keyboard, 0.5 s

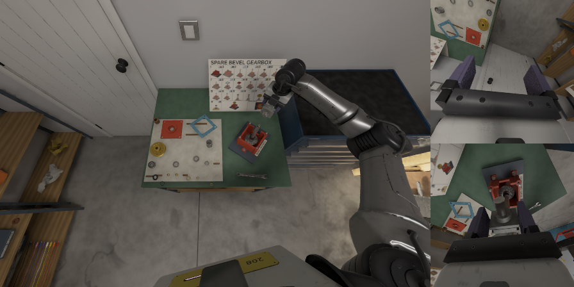R 252 535 399, -1 100 0, 81 1 -59, 54. L -455 195 178, 0 100 0, -98 0 -21, 94. Base. Head -12 68. Camera 1627, 0 93 37, 100 0 0

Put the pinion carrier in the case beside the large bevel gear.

R> d2 f93 w1 x8
